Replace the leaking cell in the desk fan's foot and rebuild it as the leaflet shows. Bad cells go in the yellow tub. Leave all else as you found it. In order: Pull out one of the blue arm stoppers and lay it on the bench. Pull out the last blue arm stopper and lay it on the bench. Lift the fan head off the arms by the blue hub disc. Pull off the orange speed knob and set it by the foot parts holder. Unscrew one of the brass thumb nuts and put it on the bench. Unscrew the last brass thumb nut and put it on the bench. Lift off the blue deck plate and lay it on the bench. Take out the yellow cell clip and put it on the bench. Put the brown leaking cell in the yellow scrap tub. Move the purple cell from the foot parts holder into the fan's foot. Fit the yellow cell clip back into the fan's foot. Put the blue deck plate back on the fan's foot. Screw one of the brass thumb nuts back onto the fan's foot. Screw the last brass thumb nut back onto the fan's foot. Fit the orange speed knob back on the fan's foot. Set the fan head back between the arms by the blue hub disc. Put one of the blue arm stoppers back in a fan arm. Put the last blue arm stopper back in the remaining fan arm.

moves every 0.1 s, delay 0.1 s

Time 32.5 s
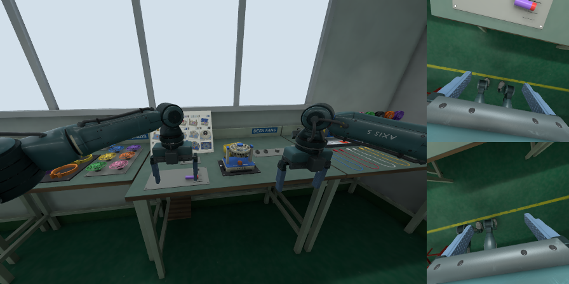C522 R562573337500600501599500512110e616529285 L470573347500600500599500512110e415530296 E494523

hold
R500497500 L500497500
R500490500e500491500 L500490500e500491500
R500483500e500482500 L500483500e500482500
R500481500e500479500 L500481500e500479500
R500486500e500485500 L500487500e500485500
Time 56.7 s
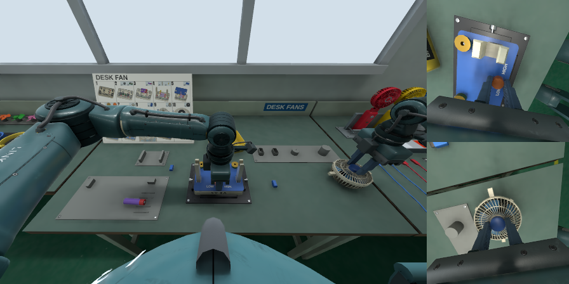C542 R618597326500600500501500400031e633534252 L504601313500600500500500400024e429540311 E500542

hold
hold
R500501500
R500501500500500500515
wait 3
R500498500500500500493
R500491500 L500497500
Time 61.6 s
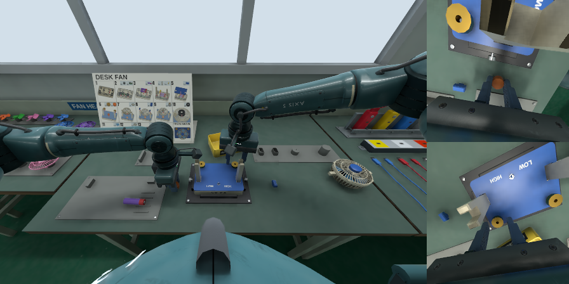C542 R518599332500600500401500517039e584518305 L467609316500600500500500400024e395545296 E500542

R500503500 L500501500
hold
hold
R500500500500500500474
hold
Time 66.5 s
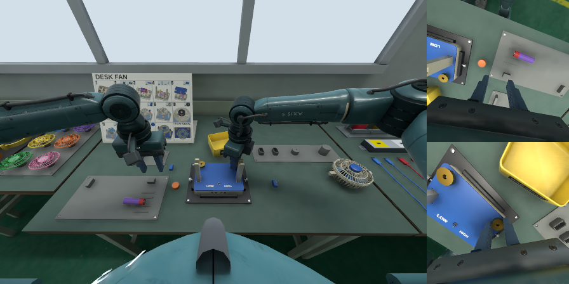C542 R518600331501600500550499586024e587529306 L454587316500600500400500492039e385534286 E500542

R500500501500547500509
R499500501500556500500
R499500500501556500500
R500500500501557500500e500493499
R500500500501557500500
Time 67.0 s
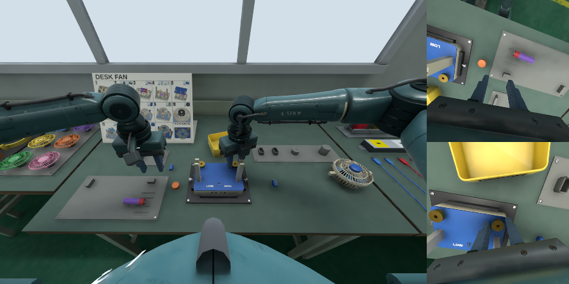C542 R518600332501600500595499530033e587529306 L454587316500600500400500492039e385534286 E500542

R500500500501558500500
R500500500500557500500
R500500500500556500500
R500500500501557500500e500494499
R500500500501557500500
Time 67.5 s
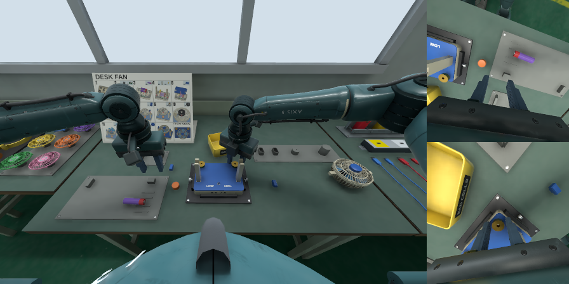C542 R518600332500600500574499433033e586527306 L454587316500600500400500492039e385534286 E500542

R500500500501556500500
R500500500501557500500
R500500500500556500500e497494500
R500500500500557500500
R500500500501557500500
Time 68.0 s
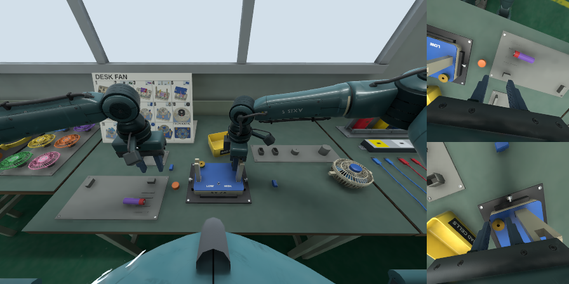C542 R518600332500600500480500402033e585524306 L454586316500600500400500492039e385534286 E500542

R500500500501557500500
R499500500500557500500
R499500500500557500500e495492500
R500500500500557500500
R500499500501557499500
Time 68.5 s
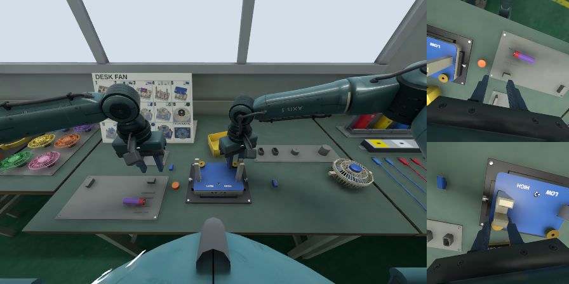C542 R518600332500600500406500467033e584521305 L454587316500600500400500492039e385534286 E500542

R500500500501557499500
R500500499500557500500
R500500499500557500500e496491499
R500500500501556500500
R500500500501557500500
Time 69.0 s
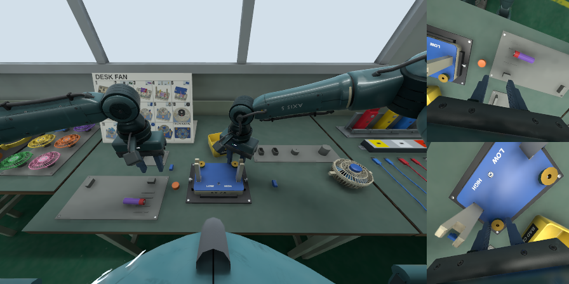C542 R518600332500600500423500564033e583517305 L454587316500600500400500492039e385534286 E500542

R500500500500557500500
R500500500500554500500
R499500500500534500500
R500500500500513500500
hold
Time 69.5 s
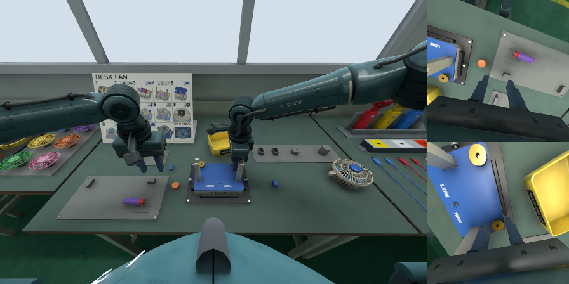C542 R518600332500600500504500600033e581514305 L454587316500600500400500492039e385535287 E500542

hold
R500500500500477500482
R500500500500454500500
R500500500500444500500e503506501
R500500501500443500500
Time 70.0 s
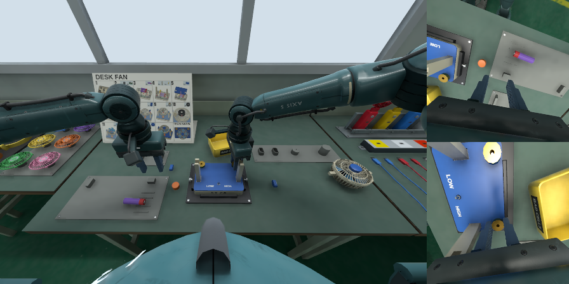C542 R518600332500600500474500597024e582516305 L454587316500600500400500492039e385535287 E500542

R500500501499443500500
R500500501499443500500
R500500501500444500490
R500500501500443500500
R500500501499443500500e502504500
